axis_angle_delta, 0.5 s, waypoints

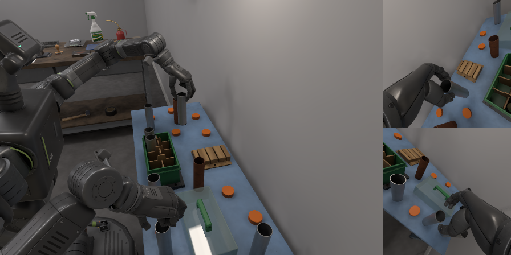R 407 -345 171, 0 0 -100, 98 17 0, 51, tips 15 13 124, 24 80 126, 6 80 125, -10 41 66, -22 39 59. L 567 128 242, 1 0 -100, -87 49 -1, 30, tips 15 -25 124, 24 -70 125, 6 -70 125, -10 -43 56, -22 -42 51. Base. Camera 398 -667 659, 21 79 -57, 97 -26 0

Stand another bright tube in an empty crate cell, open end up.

right position: 0.0 0.0 0.0; gripper: 5.2; thumb: 0.0 -0.1 0.0; middle: 0.0 0.0 0.0; ring: 0.0 -0.1 0.0; little: 0.1 0.0 0.0
left position: -8.6 -9.1 4.0; rotation: -0.30 0.89 0.33 0.3; gripper: 1.6; thumb: 0.2 -1.8 -0.5; index: -0.1 1.0 -0.2; middle: 0.0 0.8 -0.3; ring: 0.0 -0.1 0.0; little: 0.1 0.1 0.1
base: 0.0 -0.1 0.0
